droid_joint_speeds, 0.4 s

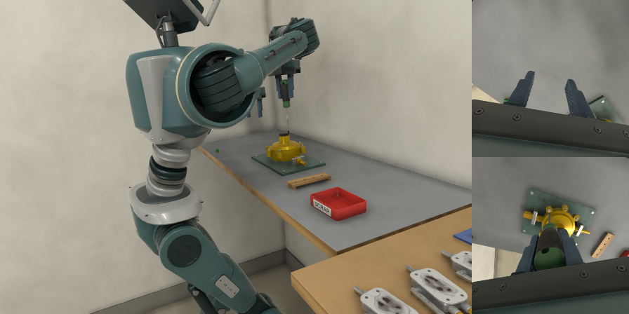R joints 107 -12 -92 56 -73 96 -136, 463 120 237, -1 -3 -100, 41 -91 2, 32. L joints 90 65 -88 88 90 -92 53, 483 402 135, 0 0 -100, 50 -87 0, 50. Torso joints 404. Base. Camera -234 -866 380, 41 87 -29, 88 -45 -11

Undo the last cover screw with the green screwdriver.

[0.11, 0.05, -0.06, 0.14, 0.17, -0.07, 2.05, 1.00, 0.00, 0.00, 0.00, 0.00, 0.00, 0.00, 0.00, 0.54, 0.001, 0.000, 0.000, 0.000]
